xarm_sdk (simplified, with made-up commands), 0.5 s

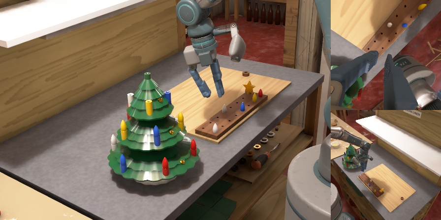R 435 52 134, -19 -15 -97, -72 -65 25, 20. Camera -447 891 690, 72 -53 -45, -61 -79 -6
arm.set_servo_cartesian([434.7, 52.0, 133.7, 165.8, 0.7, -48.4])
arm.set_gripper_position(193)

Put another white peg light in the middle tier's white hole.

arm.set_servo_cartesian([483.3, -25.6, 76.5, 164.7, -0.1, -59.3])
arm.set_gripper_position(188)
